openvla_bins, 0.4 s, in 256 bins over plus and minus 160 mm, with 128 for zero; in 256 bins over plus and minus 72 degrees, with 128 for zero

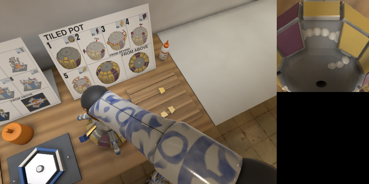R -111 121 623, -5 40 91, -36 -86 36, 142, tips 0 -109 127, 95 55 129, -96 55 129. Base. Camera 713, 5 -40 -91

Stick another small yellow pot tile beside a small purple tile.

130 114 95 129 128 129 255 128 128 128 128 128 128 128 128 128 128 128 128
